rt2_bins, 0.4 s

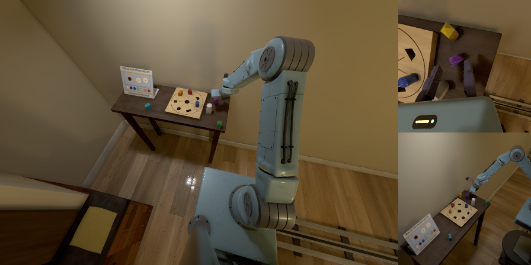R 650 205 81, 50 21 -84, 38 -92 0, 45. Camera 5 200 699, 48 11 -87, 23 -97 0

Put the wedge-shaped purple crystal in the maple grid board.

0 131 131 106 128 128 128 97
